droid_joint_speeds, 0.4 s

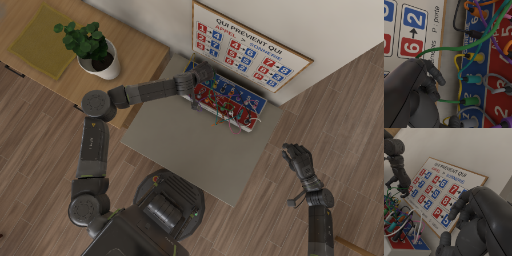R joints 99 46 -123 70 37 52 56, 611 -172 197, 33 72 -60, 25 55 80, 10, tips 17 29 106, 18 65 108, 6 43 74, -10 41 66, -21 39 60. L joints 88 43 -90 79 52 -52 8, 669 288 123, 26 42 -87, -85 52 0, 36, tips 15 -12 112, 15 -82 113, 6 -44 74, -10 -40 66, -21 -39 60. Torso joints 271. Base. Camera 339 71 1050, 12 10 -99, 64 -77 0

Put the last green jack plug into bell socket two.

[0.00, 0.00, 0.00, 0.00, 0.00, 0.00, 0.00, 0.89, 0.000, 0.000, 0.000, 0.000, 0.000, 0.000, 0.000, 0.000, 0.000, 0.000, 0.000, 0.000, 0.000, 0.000, 0.000, 0.01, 0.00, 0.01, 0.01, 0.00, -0.02, 0.00, 0.63, 0.000, 0.000, 0.000, 0.000, 0.000, 0.000, 0.000, 0.000, 0.000, 0.000, 0.000, 0.000, 0.000, 0.000, 0.000, 0.000, 0.000, 0.000, 0.000]
